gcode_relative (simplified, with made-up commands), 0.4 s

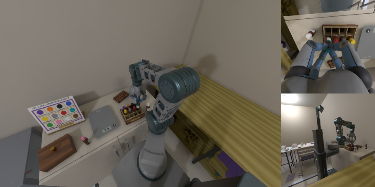R 399 -154 158, 0 0 -100, 81 59 0, 11, tips 0 -15 156, 15 0 157, 0 16 157, -15 0 157. Base. Camera 5 114 711, 56 -42 -71, -60 -80 0

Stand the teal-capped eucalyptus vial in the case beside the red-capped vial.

G91 G1 X0.7 Y1.0 Z-17.7 A0.0 B0.0 C0.0 S0.3
